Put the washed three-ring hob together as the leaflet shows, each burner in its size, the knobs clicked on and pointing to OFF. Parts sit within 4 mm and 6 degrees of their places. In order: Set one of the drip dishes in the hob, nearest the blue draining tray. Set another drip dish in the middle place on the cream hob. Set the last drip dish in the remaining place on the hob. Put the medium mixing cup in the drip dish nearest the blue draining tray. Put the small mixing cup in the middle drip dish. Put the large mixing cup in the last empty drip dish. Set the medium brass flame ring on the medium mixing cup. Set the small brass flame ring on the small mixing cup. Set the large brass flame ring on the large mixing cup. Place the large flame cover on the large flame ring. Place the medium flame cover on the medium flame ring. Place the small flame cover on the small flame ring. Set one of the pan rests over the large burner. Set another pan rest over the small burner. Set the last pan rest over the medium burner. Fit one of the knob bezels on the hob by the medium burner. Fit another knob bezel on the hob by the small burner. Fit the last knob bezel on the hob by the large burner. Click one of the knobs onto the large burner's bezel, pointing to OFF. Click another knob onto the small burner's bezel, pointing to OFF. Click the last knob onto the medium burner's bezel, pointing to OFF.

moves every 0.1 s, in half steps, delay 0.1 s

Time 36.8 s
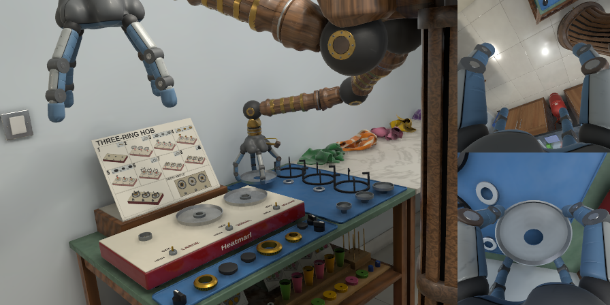C515 R518648718500600501401500485152t500413679i586499679m500584679r415499679e616563680 L453520431500600500551500586195t500610679i610500679m500390679r390500679e474464530

R503452402e518500500
R500460399e508506496
R497470394e498512493
R489476393e488514493
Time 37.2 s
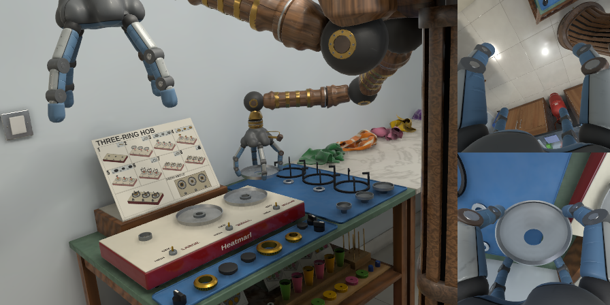C515 R519637697499600501401500485152t500413679i586499679m500584679r415499679e623564680 L453520431500600500551500586195t500610679i610500679m500390679r390500679e474464530

R482484392e476516491
R474490393
R463496397
R453498402
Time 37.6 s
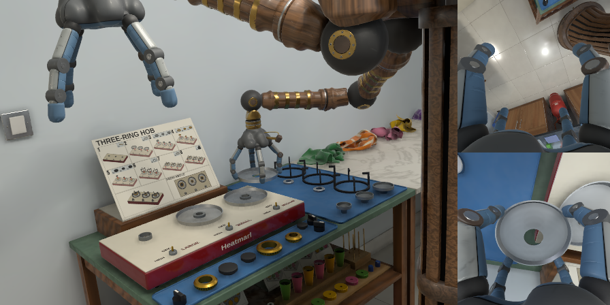C515 R515634675500600501401500485152t500413679i586499679m500584679r415499679e620568678 L453520431500600500551500586195t500610679i610500679m500390679r390500679e474464530

R447498407e429510486
R441500411i475502500e422504485
R435498416e416504480
R428498420e409502475
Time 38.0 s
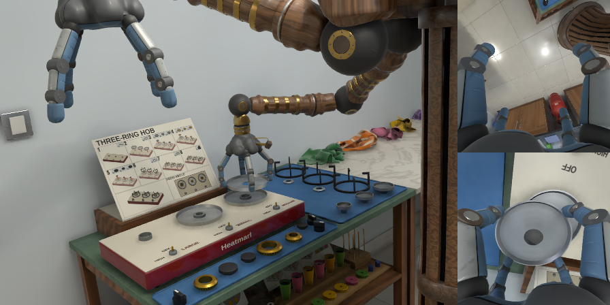C515 R503634654500600500401500485152t500413679i586499679m500584679r415499679e605571674 L453521431500600500551500586195t500610679i610500679m500390679r390500679e474465530

R424498425e408498471
R423498427e409494469
R423498427e410492465
R425498428e411492461
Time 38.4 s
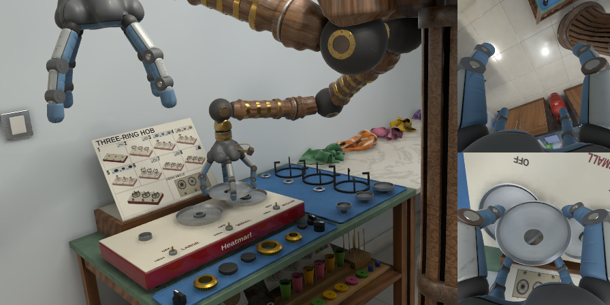C515 R486634637501600500401501485152t500413679i586499679m500584679r415499679e585570668 L453521431500600500551500586195t500610679i610500679m500390679r390500679e474464530

R423498429e412490456
R423498429e413486452
R423496429e414482447
R423496429e416482442
